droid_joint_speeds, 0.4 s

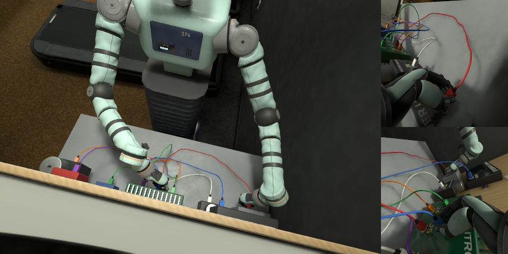R joints 55 12 -44 67 73 -66 -20, 538 61 163, 30 -3 -95, 17 98 3, 10, tips 12 26 104, 20 48 106, 2 50 104. L joints 36 41 -10 56 84 -96 -77, 523 446 93, 29 41 -86, 1 90 43, 10, tips 15 -27 104, 25 -48 105, 9 -50 105. Torso joints 405. Base. Camera 625 134 960, -42 -1 -91, -21 97 9

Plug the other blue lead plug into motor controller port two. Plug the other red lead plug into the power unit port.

[0.00, 0.00, 0.00, 0.01, -0.02, 0.00, 0.00, 1.00, 0.000, 0.000, 0.000, 0.001, 0.001, 0.003, 0.000, 0.000, 0.000, 0.00, 0.00, 0.00, 0.00, 0.00, 0.00, 0.00, 1.00, 0.000, 0.000, 0.000, 0.000, 0.000, 0.000, 0.000, 0.000, 0.000, 0.000, 0.001, 0.000, -0.001]
